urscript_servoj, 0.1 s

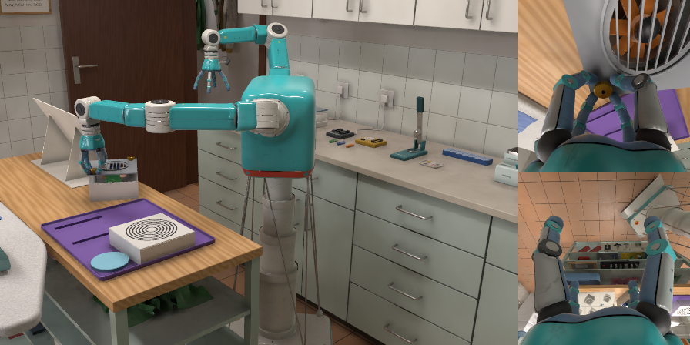R joints -1 127 15 113 -52 86 117, 326 -419 288, 0 0 -100, 0 100 0, 126, tips 0 -73 123, 72 0 123, 0 72 123, -72 0 123. L joints 87 31 -74 42 -89 89 -98, 624 220 110, 0 1 -100, -58 -82 0, 30, tips 0 21 123, 21 0 123, 0 -22 123, -21 0 123. Torso joints 453. Base. Camera -89 1948 710, 8 -94 -32, -100 -9 1
servoj([-0.0096, 2.2090, 0.2638, 1.9639, -0.8993, 1.5090, 2.0353]) # right
rq_move(0) # right
set_thumb([0.000, -0.073, 0.123]) # right
set_index([0.072, 0.000, 0.123]) # right
set_middle([0.000, 0.072, 0.123]) # right
set_ring([-0.072, 0.000, 0.123]) # right
servoj([1.5191, 0.5442, -1.2879, 0.7263, -1.5550, 1.5619, -1.7097]) # left
rq_move(195) # left
set_thumb([0.000, 0.021, 0.123]) # left
set_index([0.021, 0.000, 0.123]) # left
set_middle([0.000, -0.022, 0.123]) # left
set_ring([-0.021, 0.000, 0.123]) # left
set_torso([0.453])
set_base([0.000, 0.000, 0.0000])

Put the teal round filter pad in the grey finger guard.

servoj([-0.0077, 2.2078, 0.2631, 1.9649, -0.9000, 1.5098, 2.0362]) # right
servoj([1.5350, 0.5611, -1.2833, 0.7412, -1.5482, 1.5822, -1.7013]) # left
rq_move(144) # left
set_thumb([0.000, 0.037, 0.123]) # left
set_index([0.038, 0.000, 0.123]) # left
set_middle([0.000, -0.038, 0.123]) # left
set_ring([-0.037, 0.000, 0.123]) # left
set_base([0.000, 0.000, 0.0006])
